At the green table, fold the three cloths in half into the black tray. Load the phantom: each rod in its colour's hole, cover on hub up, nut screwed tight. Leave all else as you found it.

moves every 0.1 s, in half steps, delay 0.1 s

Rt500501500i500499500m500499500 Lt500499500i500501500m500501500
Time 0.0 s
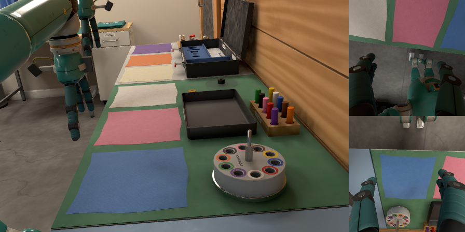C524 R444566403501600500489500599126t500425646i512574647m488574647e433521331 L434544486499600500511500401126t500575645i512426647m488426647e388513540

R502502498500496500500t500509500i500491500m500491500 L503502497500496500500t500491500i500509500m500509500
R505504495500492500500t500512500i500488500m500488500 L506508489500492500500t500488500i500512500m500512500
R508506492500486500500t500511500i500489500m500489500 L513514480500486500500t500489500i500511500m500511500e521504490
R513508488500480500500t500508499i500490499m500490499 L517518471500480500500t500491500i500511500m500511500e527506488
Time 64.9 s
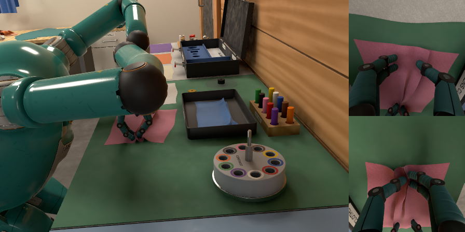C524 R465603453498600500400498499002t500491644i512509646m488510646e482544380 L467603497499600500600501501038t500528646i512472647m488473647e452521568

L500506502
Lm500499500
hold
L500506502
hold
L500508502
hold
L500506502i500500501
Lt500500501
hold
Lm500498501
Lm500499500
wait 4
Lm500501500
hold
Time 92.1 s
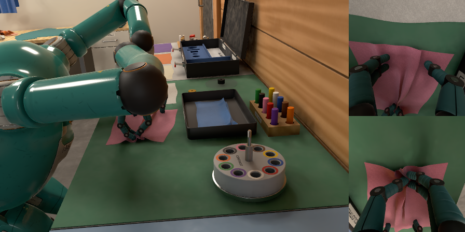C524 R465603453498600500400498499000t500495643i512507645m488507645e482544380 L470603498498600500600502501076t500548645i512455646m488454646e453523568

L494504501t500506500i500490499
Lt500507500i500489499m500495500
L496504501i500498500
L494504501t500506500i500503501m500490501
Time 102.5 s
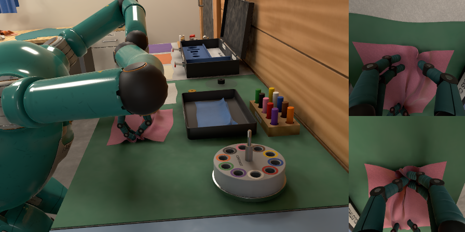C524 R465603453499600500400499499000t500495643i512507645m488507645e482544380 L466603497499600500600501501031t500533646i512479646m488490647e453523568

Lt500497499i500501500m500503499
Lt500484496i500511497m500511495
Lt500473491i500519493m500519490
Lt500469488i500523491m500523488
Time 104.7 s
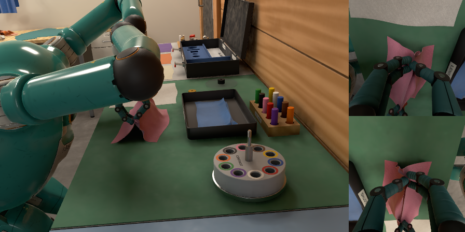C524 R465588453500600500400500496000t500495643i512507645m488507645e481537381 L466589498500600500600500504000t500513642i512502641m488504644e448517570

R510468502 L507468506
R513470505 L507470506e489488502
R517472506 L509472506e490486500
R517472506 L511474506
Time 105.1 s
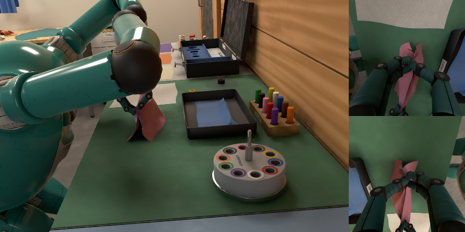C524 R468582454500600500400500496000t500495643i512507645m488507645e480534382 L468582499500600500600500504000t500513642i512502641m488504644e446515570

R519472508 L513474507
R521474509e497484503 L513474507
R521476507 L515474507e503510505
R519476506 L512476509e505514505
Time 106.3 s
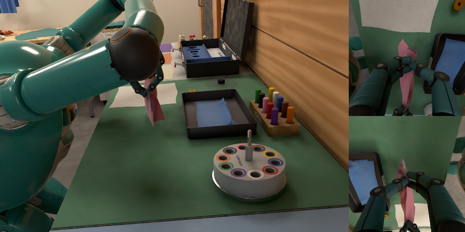C524 R476571457500600500400500496000t500495643i512507645m488507645e480529385 L473572502500600500600500504000t500513642i512502641m488504644e445515572

hold
hold
hold
hold
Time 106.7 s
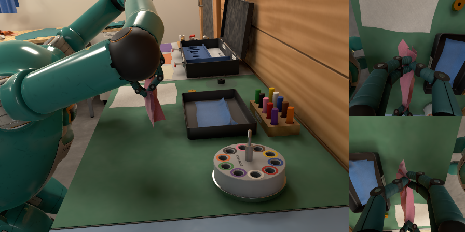C524 R476571457500600500400500496000t500495643i512507645m488507645e480529385 L473572502500600500600500504000t500513642i512502641m488504644e445515572

hold
hold
R508502500 L508502502
R516506500 L516506501
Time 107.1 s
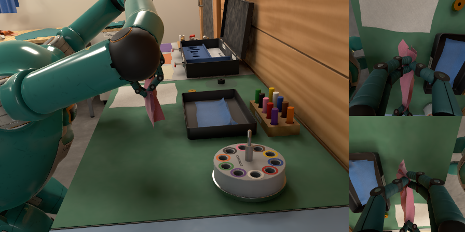C524 R477572457500600500400500496000t500495643i512507645m488507645e480530385 L474572502500600500600500504000t500513642i512502641m488504644e445515572

R524512501 L524510501
R530514503 L531514501
R536516502 L536516502
R539516500 L538516502
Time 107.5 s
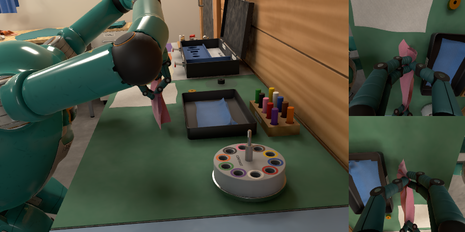C524 R482574457499600500400499496000t500495643i512507645m488507645e481532385 L479575502500600500600500504000t500513642i512502641m488504644e447517571

R540516503500500498500 L540516503500500498500
R540516503 L540514503
R538514502 L538512502
R536512502 L536512502
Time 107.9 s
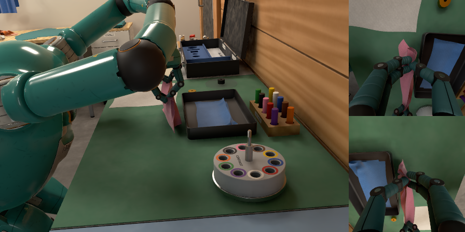C524 R492578458500600500400500496000t500495643i512507645m488507645e482536386 L489578502500600500600500504000t500513642i512502641m488504644e452520568

R534512501e502506500 L534510501
R534512501e501500504 L534510501
R534510501 L534510501e512502484
R534508501 L534510501
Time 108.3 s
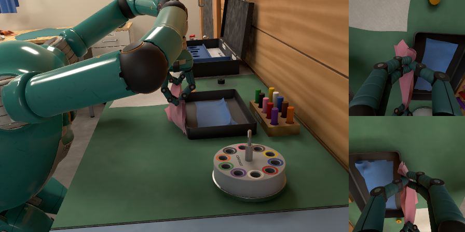C524 R500580458500600500400500496000t500495643i512507645m488507645e483536387 L497581503500600500600500504000t500513642i512502641m488504644e454522565

R534510501 L534508501
R534510501 L534510501
R532510503 L533510501
R530510503 L530510503
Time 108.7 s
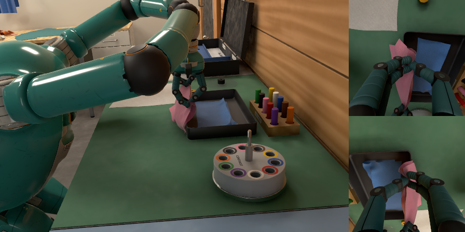C524 R507582458500600500400500496000t500495643i512507645m488507645e484538389 L504583503500600500600500504000t500513642i512502641m488504644e457523563

R531510501 L530508503
R531508501 L531508501
R531510501 L531510501
R530510503 L530510503
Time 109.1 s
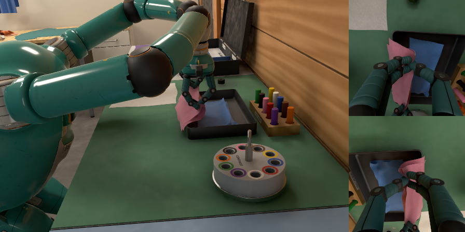C524 R513584458500600500400500496000t500495643i512507645m488507645e485540391 L510585503500600500600500504000t500513642i512502641m488504644e459525560

R528510502 L530510503
R528510502 L528510502
R528512502502500502500 L527512500502500502500
R526514502501500504500 L526512502501500504500
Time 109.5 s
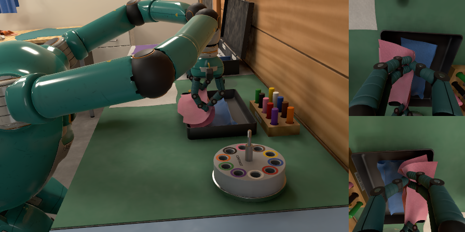C524 R521587459499600500400499496000t500495643i512507645m488507645e486542395 L517587503499600500600501504000t500513642i512502641m488504644e463528555

R525516499501500506500 L526514502501500506500
R522516501500500508500 L524514501500500508500
R522516501500500510500 L522516501500500510500
R522516501500500510500 L522518501500500510500
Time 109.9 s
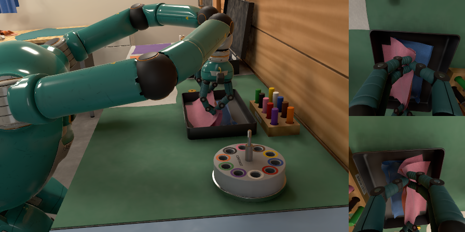C524 R526590459492600500400493496000t500495643i512507645m488507645e487545400 L523591504493600500600507504000t500513642i512502641m488504644e467532549

R522518503498500510500 L522518501500500510500
R520518502498500508500 L520516500500498508500
R518518500 L518518502
R518520500 L518520502500500500500
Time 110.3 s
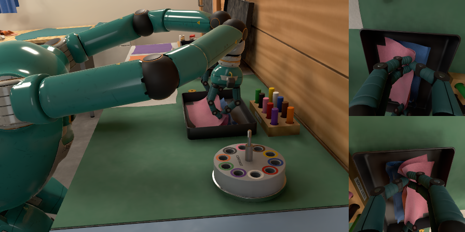C524 R530594459487599499401487496000t500495643i512507645m488507645e488547406 L527595504486599500599514505000t500513642i512502641m488504644e470537542

R516520501500500500500 L516518500
R515516499 L514516501
R510512500 L512512501
R508510502 L508508500
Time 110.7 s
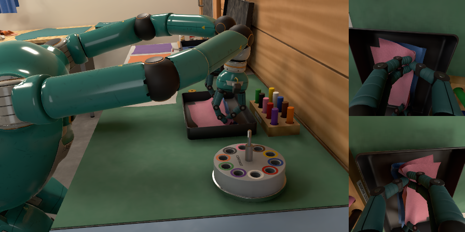C524 R533598459486599499401486496000t500495643i512507645m488507645e488549409 L530598504487599500599513504000t500513642i512502641m488504644e471539539

L504504501
hold
hold
hold
R498496500e500492498 L498496500
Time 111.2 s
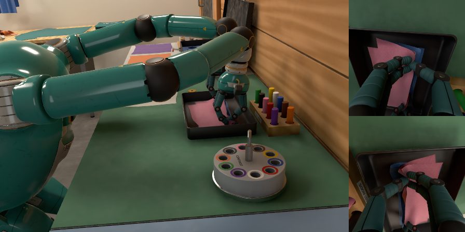C524 R534598459487599499401487496000t500495643i512507645m488507645e488549409 L531599504487599500599513504000t500513642i512502641m488504644e472540538

R494492499e499488494 L494492499500500502500
R490488498 L492488498
R488484497 L490484498
R486484499500498502500 L486484499
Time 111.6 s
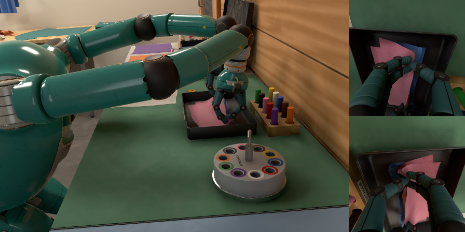C524 R532596459487599499401487496000t500495643i512507645m488507645e488547407 L529597504486599500599514504000t500513642i512502641m488504644e471538539

R486480499 L484480500
R486480499501500496500 L484480500499502496500
R484480499502500492500 L482480498500500492500
R484480499500500490500 L482480498500500490500
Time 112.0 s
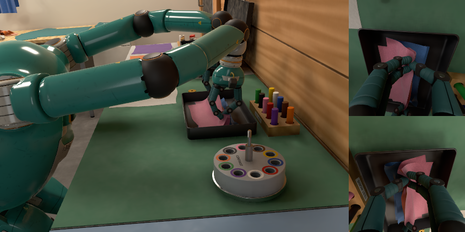C524 R529592459488599500401488496000t500495643i512507645m488507645e487545403 L526593504488599500599512503000t500513642i512502641m488504644e469534545

R484480500501500488500 L480482500501500488500
R482482500501500488500 L480484500501500488500e478474534
R482484498501500488500 L480484500500500490500e482476527
R482486498 L478486499499500494500e485482523
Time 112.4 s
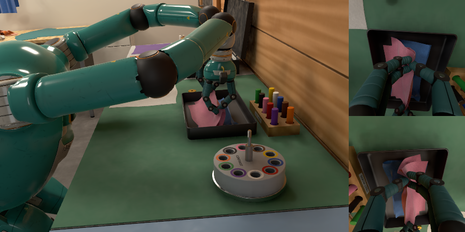C524 R526589459496600500400496495000t500495643i512507645m488507645e486543399 L522589504497600500600503504000t500513642i512502641m488504644e466530551

R482486498 L478486499
R482488500 L478488499
R480488500 L478488499
R480488500 L478488499
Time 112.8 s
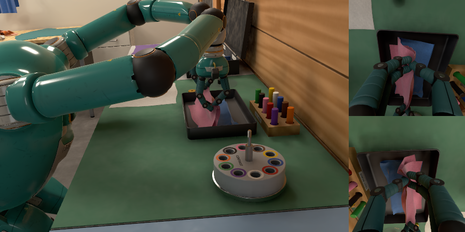C524 R521585459500600500400500496000t500495643i512507645m488507645e486541395 L517586503500600500600500504000t500513642i512502641m488504644e462527556

R480490498 L478490499
R480492500 L476492499
R480494500 L476494499
R478494499 L476496499
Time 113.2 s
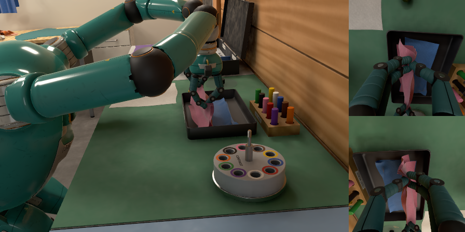C524 R517584458500600500400500496000t500495643i512507645m488507645e485540393 L513584503500600500600500504000t500513642i512502641m488504644e461525558

R478496497e496488491 L476498499
R482496498e496490491 L478498499
R484496499 L480498500
R486498499 L484498499
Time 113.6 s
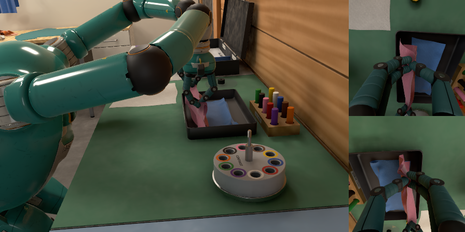C524 R512582458500600500400500496000t500495643i512507645m488507645e484538391 L507583503500600500600500504000t500513642i512502641m488504644e458524561

R490500500 L490500498
L494500499
hold
hold
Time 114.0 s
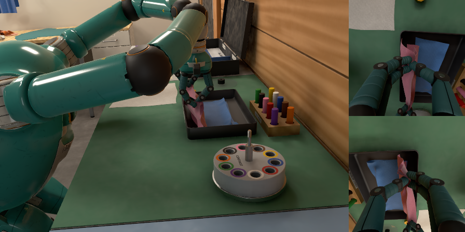C524 R511582458499600500400499496000t500495643i512507645m488507645e484539390 L505583503500600500600500504000t500513642i512502641m488504644e458524562

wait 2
R504500501 L504500501
R508500502 L508502500
R512502501 L512504501
R516504500500502498500 L514504501
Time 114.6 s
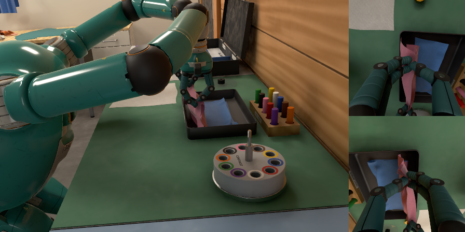C524 R511582458499600500400499496000t500495643i512507645m488507645e484539391 L505583503500600500600500504000t500513642i512502641m488504644e458524561

R520504500 L518504500
R522504503 L520506500
R522506503498498500500 L520508500500498498500
R522508503498496498500 L518508500500496498500
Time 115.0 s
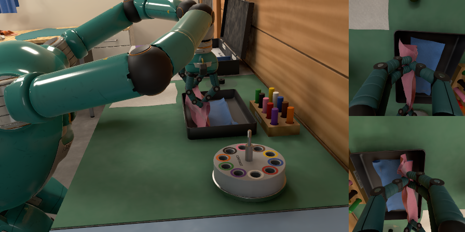C524 R516583459500600500400500496000t500495643i512507645m488507645e485540393 L510584503500600500600500504000t500513642i512502641m488504644e460525559

R522508501500492498500 L516508500500492500500
R522508501500490500500 L516508500500490500500
R522508501500490500500 L518508502498490500500
R520510502500490500500 L518508502498490500500t500479489
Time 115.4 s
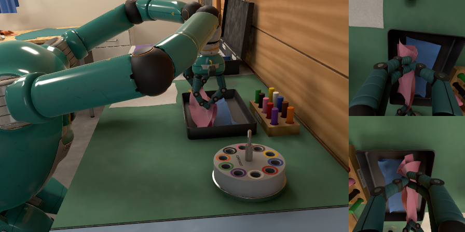C524 R521585459500600500400500491000t500495643i512507645m488507645e486541395 L513586503500600500600500509000t500513642i512502641m488504644e461526557

R520510502500490500500 L516510500500490500500
R520510500500492500500 L516510500500490500500
R520510500500494502500 L516510500500494502500
R520512502499496506500 L516512500499498506500
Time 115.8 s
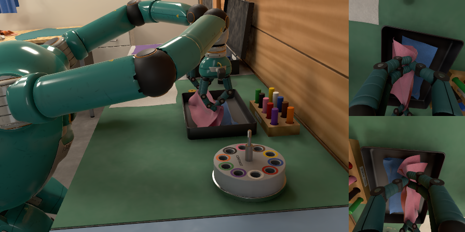C524 R526587459500600500401500483000t500495643i512507645m488507645e486542399 L518588503500600499598501517000t500513642i512502641m488504644e463529555

R522514503498500508500 L516512500498500508500t500479489
R520514500498500510500 L516512501498500510500
R518514500498500510500 L516512500500500510500
R520514500498500508500 L516514500500500510500
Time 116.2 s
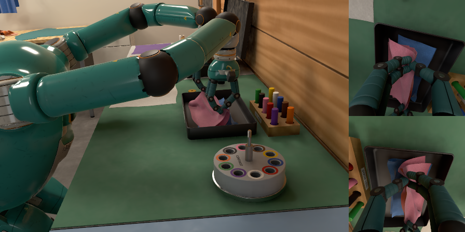C524 R530589459494600498402494482000t500495643i512507645m488507645e487544403 L520590503494600498598506518000t500513642i512502641m488504644e466531551

R518516500498500508500 L514514501498500508500
R516516501498500508500 L512514501499500506500
R516518501 L510516500499500504500
R514518501 L510518500
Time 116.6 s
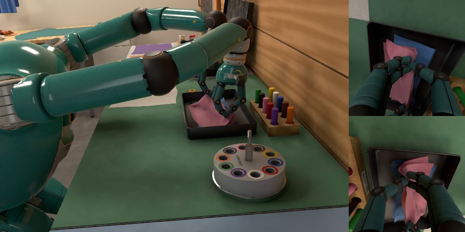C524 R534593459487599497402487482000t500495643i512507645m488507645e487546411 L524594503487599498598513518000t500513642i512502641m488504644e468535546

R512518501 L510516500
R510514500 L508514500
R508512502 L506512501
R506508501 L504508501
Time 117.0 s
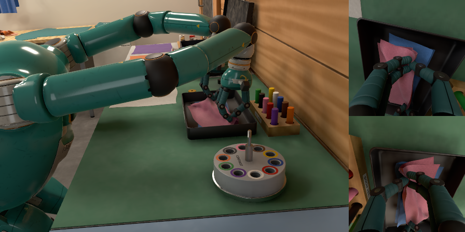C524 R536596459487599497402487482000t500495643i512507645m488507645e488548414 L526597503486599497598514517000t500513642i512502641m488504644e470537544

L502504500
hold
R500500500
hold
Ri500481491
Rt500515491i500487494m500487494 Lt500484493i500504498m500510494
R502500500t500501499i500498499m500498499 L502498500t500495500i500492503m500493500
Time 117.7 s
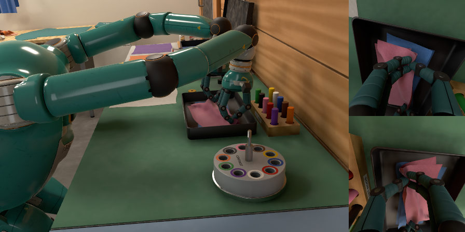C524 R537598460487599497402487483000t500495643i512507645m488507645e488549414 L526598503487599497598514517000t500513642i512502641m488504644e470538544

R504498499t500489503i500508502m500508502 L504498501t500504503i500483505m500482503
R504496499t500489503 L504500499i500482505m500481502
R504496501502500502500t500484503i500513502m500513502 L504500499t500510503i500483504m500480502
R504498501t500493501i500505501m500505501 L506498499t500505501i500493501m500491500
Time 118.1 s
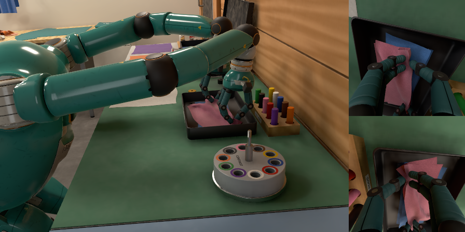C524 R538597459487599497402487482009t500486645i512513646m488513646e487548415 L527598503487599497598514517010t500515645i512487646m488488646e470538543

R506498501t500494500i500506500m500506500 L506498501t500505500i500495500m500494500
R506496501 L506498499t500503500i500497500m500497500
R504496501t500496500i500504500m500505500 L506498501t500504500i500496500
R504496499t500497500i500504500 L506496501502500500500t500504500i500496500m500496500
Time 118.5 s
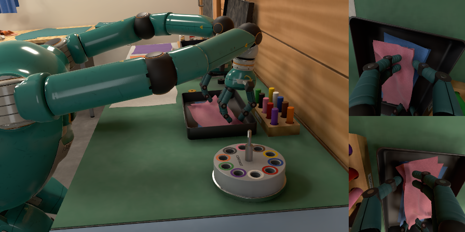C524 R539596460486599498403486482024t500479646i512520647m488520647e487548418 L528598503487599497598514517024t500521646i512480647m488479646e471538542

R504494501500500498500t500496500i500504500m500504500 L506494501502500498500t500504500i500496500
R502490500501500494500t500497500i500504500m500503500 L506492499501500496500t500504500i500496500m500496500
R502488500502500490500t500497500i500504500m500504500 L504488501502500492500
R502486498503500488500t500497500m500504500e501486467 L502486500503500488500t500504500i500496500m500496500
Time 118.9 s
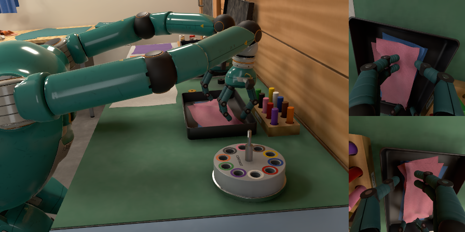C524 R540594460490600499402490482032t500475646i512524647m488524647e487547415 L530596503490599499598511518033t500526646i512476647m488476646e470537541

R500486500503500488500t500497500i500503500e501482469 L502484500501500486500
R498484500503502488500t500497500i500503500m500503500e499488467 L502482500501500488500i500497500m500497500
R492480500502504492500 L498478502502504492500
R484476497501506494500 L492474500501508494500e492478510
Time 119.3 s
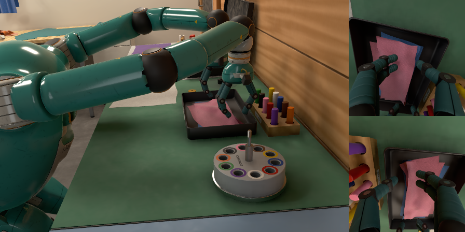C524 R539591460498600500401498484039t500472646i512528647m488527647e487544409 L530592503498600500599502516039t500529646i512472647m488472646e468533545

R478472497501510496500 L485470501501510496500e489474512
R474470496500512500500 L481468502500510500500
R474472498500512502500 L482468500500512500500
R478476499500510502500 L484472500500510500500
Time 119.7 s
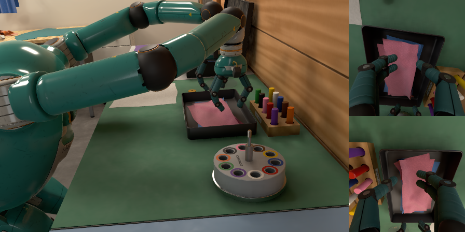C524 R534585459500600501400500492040t500471646i512528647m488528647e487541404 L526585504500600500600500508039t500529646i512472647m488472646e466528548

R484482500500508500500 L487480501500508502500
R488486499500506500500 L492486500500506502500
L496492499
R498498500
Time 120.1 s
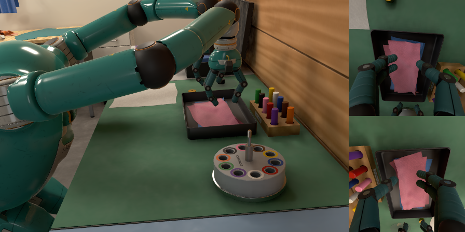C524 R531581459500600501400500496040t500471646i512528647m488528647e486539402 L524581504499600500600501504039t500529646i512472647m488472646e465527549

hold
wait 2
B501504500
B501510500
B502517500
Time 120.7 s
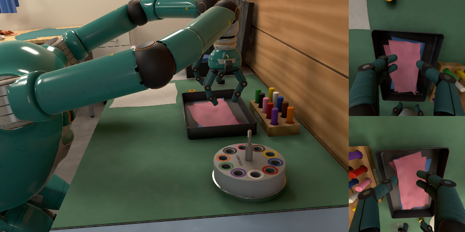C524 R531581460500600501400500496040t500471646i512528647m488528647e486539404 L524581504499600500600501504039t500529646i512472647m488472646e465527551

B503523500
B504528499
B505532499
B505533500
